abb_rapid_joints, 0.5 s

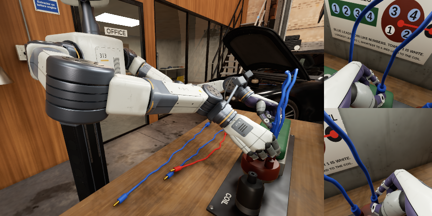R joints 80 31 -97 87 25 -68 148, 729 -130 960, 58 39 -72, 56 -83 0, 4, tips 15 32 124, 17 57 126, 6 46 63, -10 43 56, -22 42 50. L joints 54 12 -35 62 40 -49 54, 778 46 966, 18 -68 -71, -97 -25 0, 3, tips 17 -35 123, 17 -61 124, 7 -45 63, -10 -43 56, -22 -42 51. Torso joints 715. Base. Camera 582 -568 1202, -34 89 -30, 94 35 -3
T_ROB_R: MoveAbsJ [80.1,30.5,-97.0,87.4,25.0,-67.6,148.0], vmax, fine, tool0;
T_ROB_R: g_MoveTo 4.1;
T_ROB_R: Set_thumb [14.7,32.1,124.1];
T_ROB_R: Set_index [16.6,56.8,126.3];
T_ROB_R: Set_middle [6.2,45.6,62.8];
T_ROB_R: Set_ring [-10.0,42.9,55.5];
T_ROB_R: Set_little [-21.9,42.0,50.4];
T_ROB_L: MoveAbsJ [53.5,11.7,-34.9,62.3,39.9,-49.3,53.6], vmax, fine, tool0;
T_ROB_L: g_MoveTo 2.8;
T_ROB_L: Set_thumb [16.7,-34.9,123.0];
T_ROB_L: Set_index [16.7,-60.8,124.4];
T_ROB_L: Set_middle [6.6,-44.6,62.6];
T_ROB_L: Set_ring [-9.8,-43.2,55.5];
T_ROB_L: Set_little [-21.9,-41.5,50.8];
Set_torso [714.9];
Set_base [0.0,0.0,0.0];

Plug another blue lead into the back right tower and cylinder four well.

T_ROB_R: g_MoveTo 0.0;
T_ROB_R: Set_thumb [16.6,47.5,119.2];
T_ROB_R: Set_index [18.9,40.3,120.1];
T_ROB_R: Set_middle [6.2,45.6,62.9];
T_ROB_R: Set_ring [-10.1,43.0,55.1];
T_ROB_R: Set_little [-21.5,42.0,50.5];
T_ROB_L: MoveAbsJ [53.4,11.8,-34.9,62.5,39.8,-49.2,53.6], vmax, fine, tool0;
T_ROB_L: g_MoveTo 0.0;
T_ROB_L: Set_thumb [20.1,-59.3,112.5];
T_ROB_L: Set_index [20.2,-36.1,112.9];
T_ROB_L: Set_middle [6.6,-44.7,62.6];
T_ROB_L: Set_ring [-9.9,-43.4,55.4];
T_ROB_L: Set_little [-21.2,-40.7,51.4];
Set_base [0.0,-0.1,0.0];
